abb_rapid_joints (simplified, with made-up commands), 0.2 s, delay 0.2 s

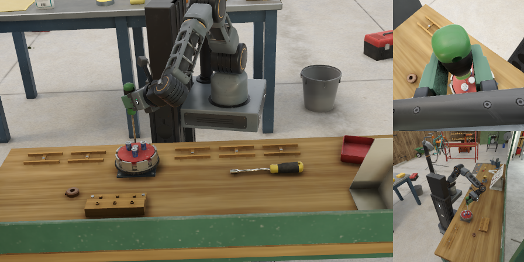R joints 99 32 90 -59 93 -54, -167 -415 1059, -80 44 -40, 48 88 1, 33. Torso joints 474. Base. Camera 358 -1747 1740, -21 84 -49, 98 22 -4
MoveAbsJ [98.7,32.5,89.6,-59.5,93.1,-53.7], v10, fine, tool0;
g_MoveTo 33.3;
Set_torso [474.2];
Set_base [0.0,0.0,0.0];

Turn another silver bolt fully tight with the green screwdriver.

MoveAbsJ [97.1,15.2,115.3,-75.6,69.2,-54.3], v600, fine, tool0;
g_MoveTo 0.4;
